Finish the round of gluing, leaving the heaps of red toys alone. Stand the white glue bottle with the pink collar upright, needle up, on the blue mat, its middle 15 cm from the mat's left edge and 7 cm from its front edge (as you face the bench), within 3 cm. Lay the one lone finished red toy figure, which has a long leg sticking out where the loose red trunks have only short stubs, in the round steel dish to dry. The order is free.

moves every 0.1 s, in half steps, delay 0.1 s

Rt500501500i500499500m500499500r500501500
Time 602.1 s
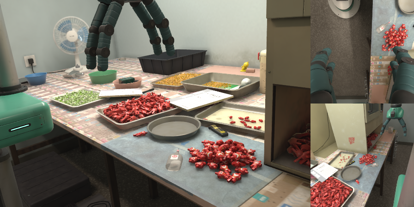C518 R487517376500600500576500565126t518426647i518574647m482574647r482426647e419427392

R496504521500504500500t500512500i500488500m500488500r500512500
R492512553500512500500
R487522588500524500500t500510499i500490499m500490499r500510499
R486532610500536502500t500507499i500490499m500490499r500510499
R484540616500546500500t500506500i500489500m500489500r500511500
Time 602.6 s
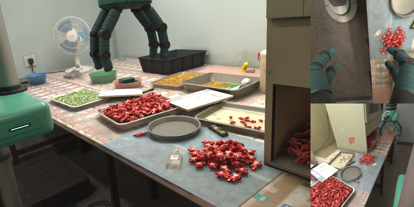C518 R485521392500600500585501552103t518440646i518559647m482559647r482441647e417426397

R484548614500554500500t500506500i500488500m500488500r500512500
R483548604502558500500t500506500i500488500m500488500r500512500
R486550594502560500500t500507500i500488500m500488500r500512500
R489550586502560500500t500508500i500488500m500488500r500512500
R489550580502558500500t500509500i500488500m500488500r500512500
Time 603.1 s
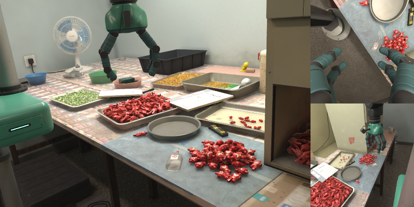C518 R482533418499600500600501505074t518451646i518541647m482541647r482459647e421428407

R490548574502558498500t500509500i500488500m500488500r500512500
R489550570502560498500t500509500i500488500m500488500r500512500
R491552565502560500500t500512500i500489500m500489500r500512500
R493554561502560500500t500512500i500495500m500495500r500505500
R492554557502560500500t500512500i500495500m500495500r500504500
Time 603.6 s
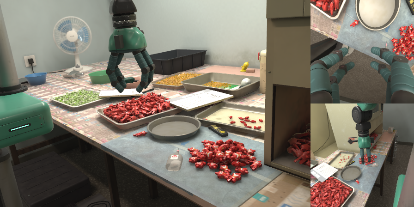C518 R480547436500600500589500454041t518468647i518525647m482525647r482476647e427432417

R492552553502558500500t500502500i500498500m500498500
R493556549500558500500t500509498i500483495m500483495r500517495
R495558545500558500500t500505500i500499500m500499500r500501500
R494562539500560500500
R494564535500560502500
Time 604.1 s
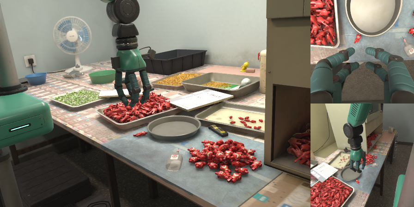C518 R478561448500600500554500416025t518478646i518519646m482519646r482481646e435440427

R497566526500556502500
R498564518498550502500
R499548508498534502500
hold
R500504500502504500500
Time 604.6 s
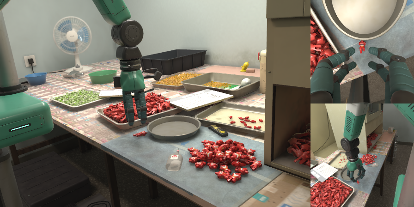C518 R477575452498600499522500402028t518478646i518522647m482522647r482478647e443448433

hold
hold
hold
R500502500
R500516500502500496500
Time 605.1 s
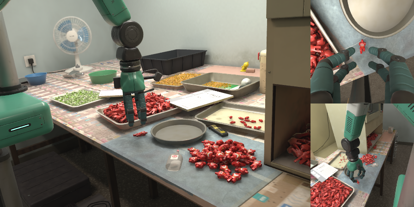C518 R477574452498600500521500402028t518478646i518522647m482522647r482478647e443448433

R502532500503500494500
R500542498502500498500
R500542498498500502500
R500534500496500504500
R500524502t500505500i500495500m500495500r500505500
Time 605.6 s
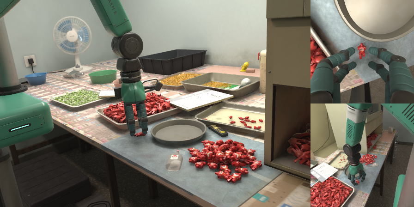C518 R477584452499600500521500402028t518478646i518522647m482522647r482478647e447454435

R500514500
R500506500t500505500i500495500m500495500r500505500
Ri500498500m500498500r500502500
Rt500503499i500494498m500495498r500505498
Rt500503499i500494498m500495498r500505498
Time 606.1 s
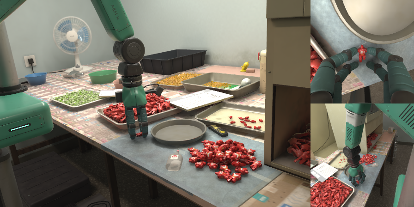C518 R477585452499600500521500402017t518484646i518517646m482516646r482484646e448455436

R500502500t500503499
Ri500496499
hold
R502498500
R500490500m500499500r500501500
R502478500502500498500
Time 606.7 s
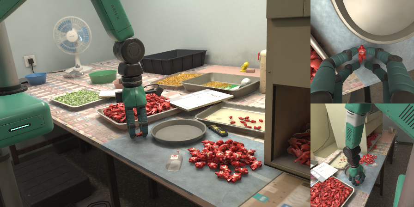C518 R477585452499600500521500402015t518484646i518515646m482512645r482488645e448455436

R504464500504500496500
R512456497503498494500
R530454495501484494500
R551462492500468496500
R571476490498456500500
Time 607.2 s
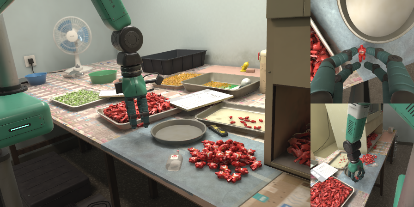C518 R482575451503600502528501404015t518484646i518515646m482511645r482489645e444449431

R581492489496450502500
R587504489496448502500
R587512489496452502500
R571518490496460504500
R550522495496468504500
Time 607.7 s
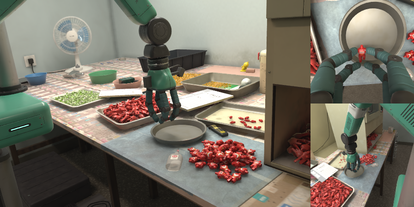C518 R503575448500600500565500424015t518484646i518515646m482511645r482489645e455459429

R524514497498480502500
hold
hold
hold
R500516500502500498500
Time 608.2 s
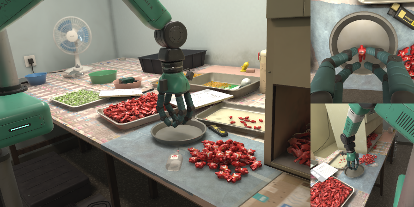C518 R507577448499600499574500432015t518484646i518515646m482511645r482489645e457462429

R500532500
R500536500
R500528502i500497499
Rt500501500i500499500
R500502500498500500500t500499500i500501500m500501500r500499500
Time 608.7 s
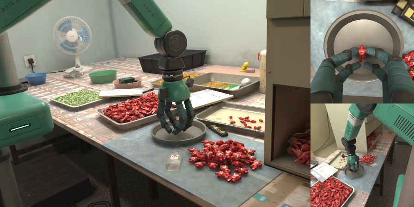C518 R507584448499600499574500433016t518484646i518515646m482511645r482489645e459466430

Rt500497500i500503500m500504500r500496500
Rt500495500i500505500m500506500r500494500
Rt500487500i500513500m500516501r500484501
Ri500512500m500515501r500485501
Rm500512501r500488501
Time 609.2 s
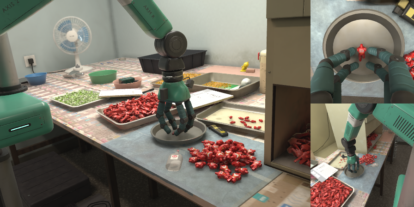C518 R507584448499600498574499433034t518474647i518524646m482521645r482478645e459466430

Rm500506501r500494501
R500498500
R500486500502500500500
R500472498502500498500
R499454488501496494500
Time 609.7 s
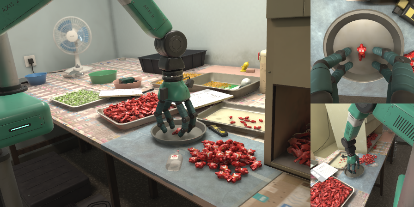C518 R507582448499600499574500433044t518470646i518530646m482530646r482470646e458464429

R495444476501488492500
R493448451501472494500
R490460423499458494500
R489478399496454496500
R488492387494458499500
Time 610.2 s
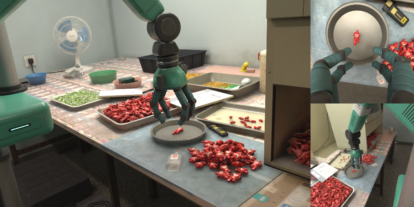C518 R506570436506600500587495450044t518470646i518530646m482530646r482470647e452452419

R489506384494464501500
R492514392496470500500
R493518414496478502500
R496520440496484502500
R497514470
